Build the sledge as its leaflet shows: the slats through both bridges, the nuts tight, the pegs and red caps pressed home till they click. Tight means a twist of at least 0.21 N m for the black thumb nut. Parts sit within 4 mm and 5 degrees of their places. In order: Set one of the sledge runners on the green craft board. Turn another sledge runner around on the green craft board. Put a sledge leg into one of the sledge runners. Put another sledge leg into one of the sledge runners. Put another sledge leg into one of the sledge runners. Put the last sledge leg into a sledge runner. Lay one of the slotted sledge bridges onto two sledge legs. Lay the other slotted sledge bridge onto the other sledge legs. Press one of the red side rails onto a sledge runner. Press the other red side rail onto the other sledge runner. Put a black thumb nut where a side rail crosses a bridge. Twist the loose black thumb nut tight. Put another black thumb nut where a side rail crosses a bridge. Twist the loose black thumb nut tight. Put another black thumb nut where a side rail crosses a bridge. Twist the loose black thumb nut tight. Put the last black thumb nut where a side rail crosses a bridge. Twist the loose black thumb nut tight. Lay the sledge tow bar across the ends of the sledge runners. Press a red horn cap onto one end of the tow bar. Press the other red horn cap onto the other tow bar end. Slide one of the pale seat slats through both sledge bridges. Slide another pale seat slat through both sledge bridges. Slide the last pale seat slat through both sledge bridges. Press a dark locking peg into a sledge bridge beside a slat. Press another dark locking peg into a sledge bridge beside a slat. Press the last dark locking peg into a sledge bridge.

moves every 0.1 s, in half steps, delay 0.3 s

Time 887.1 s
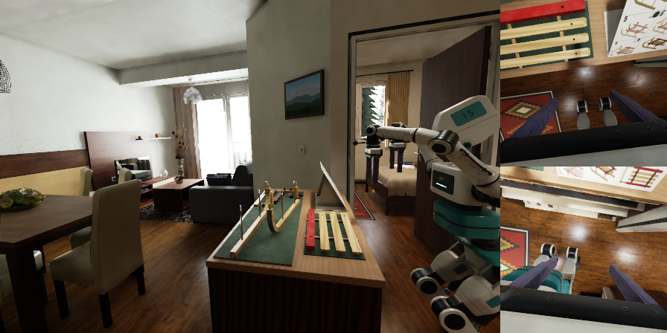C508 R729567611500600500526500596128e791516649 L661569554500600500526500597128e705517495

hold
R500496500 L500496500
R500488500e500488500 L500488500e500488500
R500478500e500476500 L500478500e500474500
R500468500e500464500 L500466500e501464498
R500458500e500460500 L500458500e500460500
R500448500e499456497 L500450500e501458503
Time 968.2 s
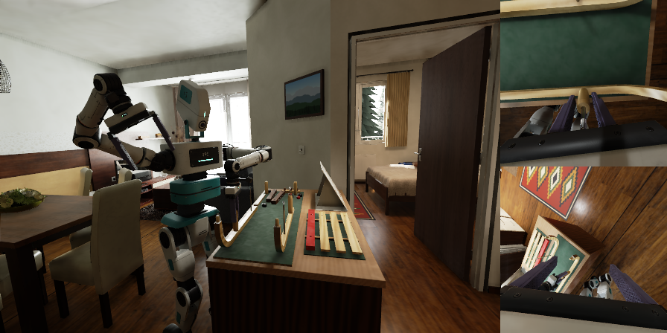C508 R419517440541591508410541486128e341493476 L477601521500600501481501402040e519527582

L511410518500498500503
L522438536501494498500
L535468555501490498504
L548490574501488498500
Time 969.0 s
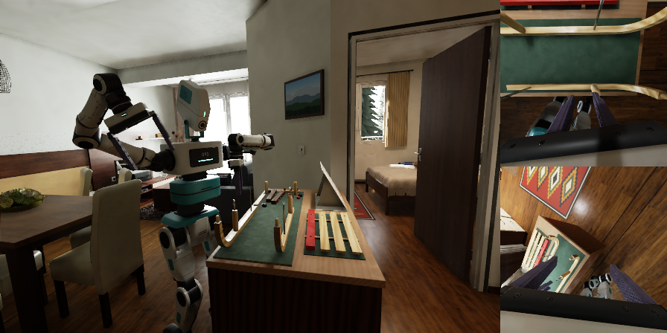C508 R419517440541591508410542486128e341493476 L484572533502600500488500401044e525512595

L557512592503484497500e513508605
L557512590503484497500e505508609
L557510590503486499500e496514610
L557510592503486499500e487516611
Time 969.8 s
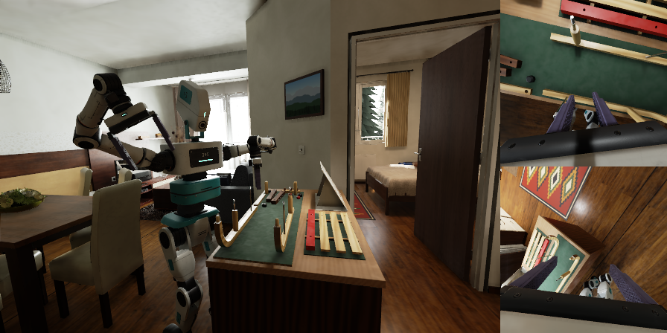C508 R419516440541591508410542486128e341493476 L511576576505600500511500401044e530519650

L557510590501484496500
L557510592501484496500
L557510592503486497500
L557510590503486497500
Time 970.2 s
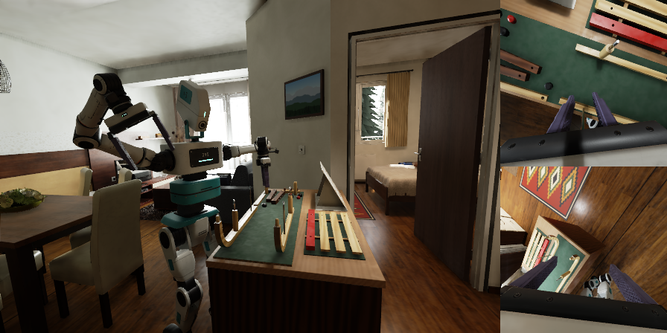C508 R419516440541591508410542486128e341493476 L524579596506600501522500402044e520524672

L557510590501486496500
L557510592501486496500
L557510592503486497500
Re500500500 L557510590503484497500e462512528
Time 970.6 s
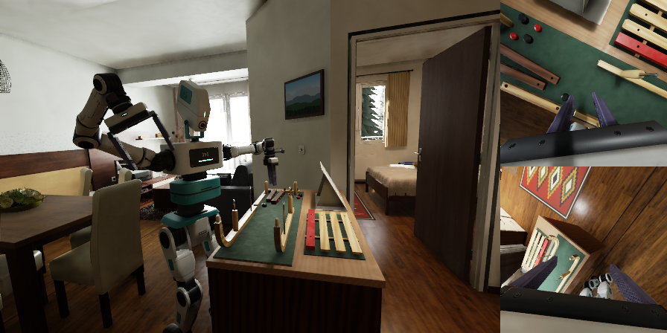C508 R419516440541591508410542486128e341493476 L535581614508600502532500405044e510526684

L557510590501484496500
L555508589501486496500
L555508591503486497500
L557510590503486497500
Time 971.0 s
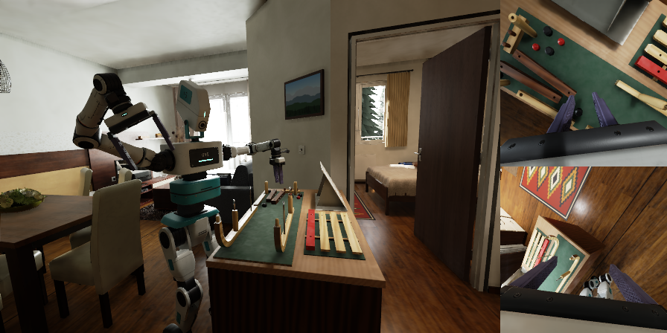C508 R419516440541591508410542486128e341493476 L548583634509600504542500409044e499528692

L559512590503486497500e493504502
L557510590501486496500e500506500
L557508590501486496500
L557510590503484497500
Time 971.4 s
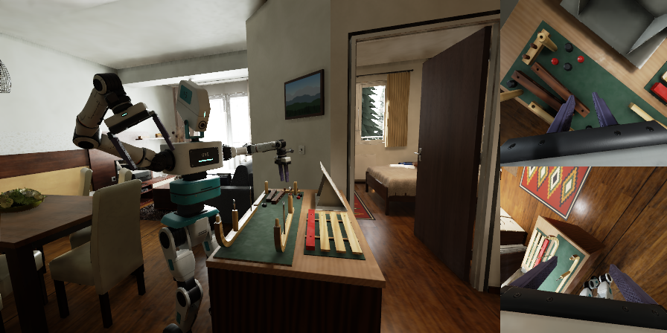C508 R419516440541591508410542486128e341493476 L560585654510599506552500414044e494529695

L557510590503484497500
L558510588503486497500
L555508583503488497500
L543506562503490497500
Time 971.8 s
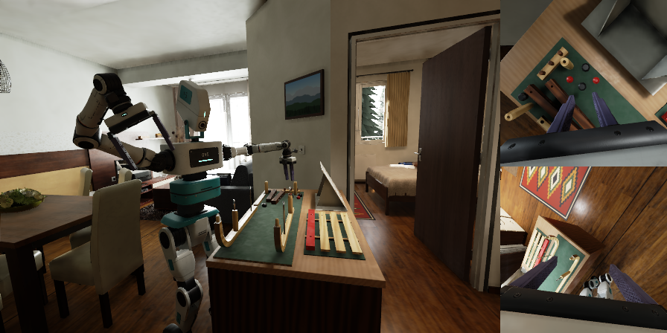C508 R419516440541591508410542486128e341493476 L573588675510599508561500421044e495529695

L529504541503492497500
L517502520
L508500507
L504500501501500498500
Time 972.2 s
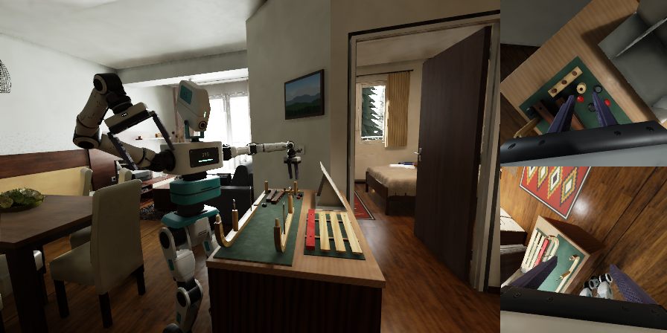C508 R419516440541591508410542486128e341493476 L583590693510599510568500427044e502528691

hold
hold
hold
hold
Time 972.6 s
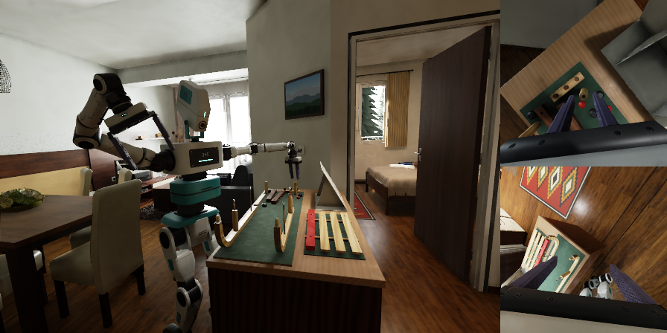C508 R419516440541591508410542486128e341493476 L586590696511599511570500428044e503527690

L501520503
L503540503
L501560503
L500570500
L500564500
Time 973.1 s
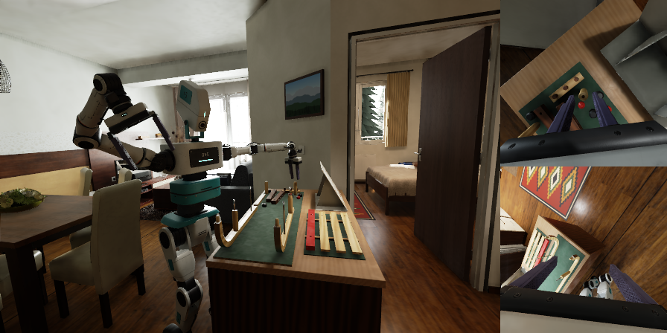C508 R419516440541591508410542486128e341493476 L586592696512599511570500428044e503527690

L500548500
L500526500
L500508500
hold
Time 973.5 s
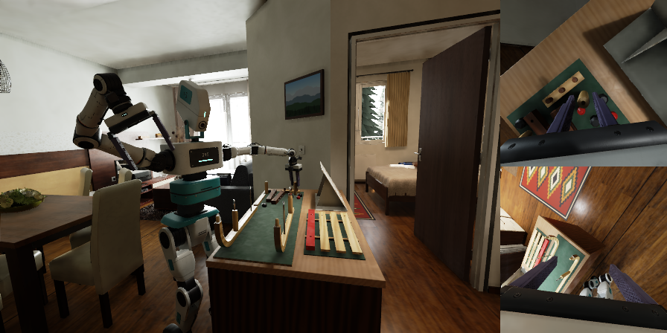C508 R419516440541591508410541486128e341493476 L586607696511599511570500428044e504528689

L500500500500498500460
L500500500500498500460
L500500500500500500460
L500500500500500500460
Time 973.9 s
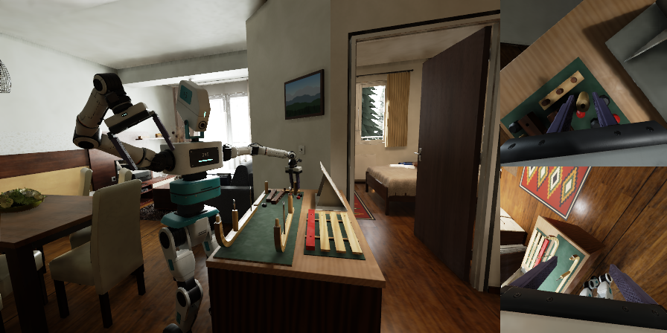C508 R419516440541591508410541486128e341493476 L586609696511599511570500428044e505528688

L500500500500500500474
hold
hold
hold
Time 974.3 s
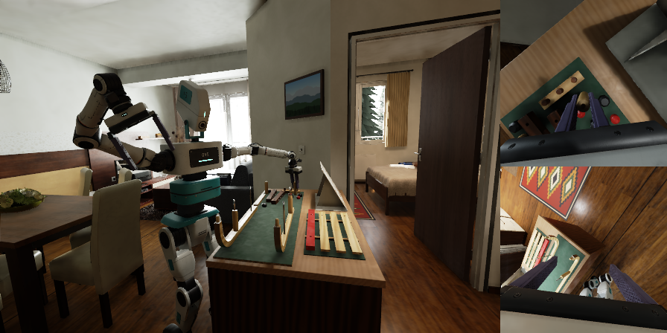C508 R419516440541591508410541486128e341493476 L586609696511599511570500429026e505528688

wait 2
L496476486500502500500
L493452470500504500500
Re500498500 L487442443500508500500e484504512
L480446418500512500500
L477452402500512500500
L473460401499512502500
